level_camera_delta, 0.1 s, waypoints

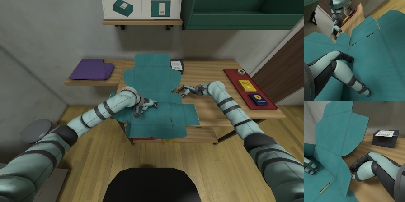R 165 495 412, -71 65 -26, -28 7 96, 4, tips 12 31 105, 18 48 105, 3 47 105. L -16 519 320, -1 100 0, -86 0 -51, 81, tips 13 12 103, 18 -91 104, 4 -91 104. Base. Head 0 43. Camera 1312, 0 80 60, 100 0 0

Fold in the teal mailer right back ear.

R458477463533522478501t501500499i499500500m500500500 L500508499498501503499t500500500i500500500m501499502 B501500500 E497497
